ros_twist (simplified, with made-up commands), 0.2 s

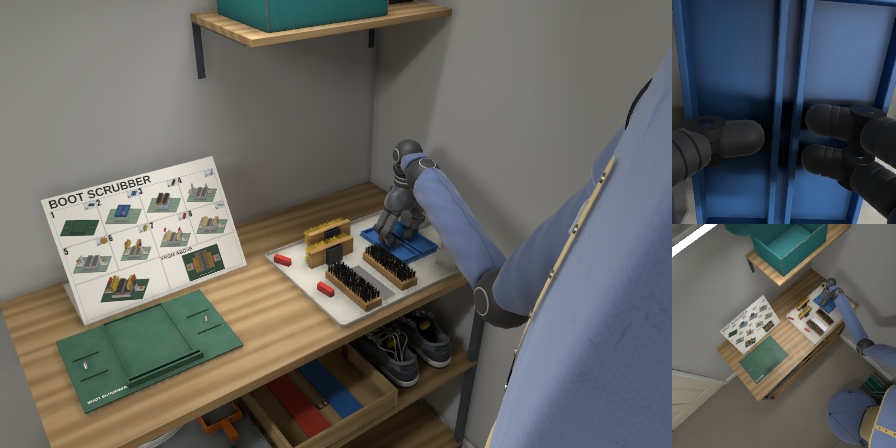R 705 -718 12, 1 4 -100, 33 94 4, 26, tips 0 -25 159, 15 23 160, -15 23 160. Base. Camera 83 538 901, 48 -71 -52, -83 -56 1

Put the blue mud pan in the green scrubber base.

twist: {linear: {x: 0.002, y: -0.001, z: -0.008}, angular: {x: 0.00, y: 0.00, z: 0.00}}
gripper: {position: 0.026}
thumb: {thumb_x: 0.000, thumb_y: 0.000, thumb_z: 0.000}
index: {index_x: 0.000, index_y: 0.000, index_z: 0.000}
middle: {middle_x: 0.000, middle_y: 0.000, middle_z: 0.000}
cmd_vel: {linear: {x: 0.000, y: 0.000}, angular: {z: 0.00}}
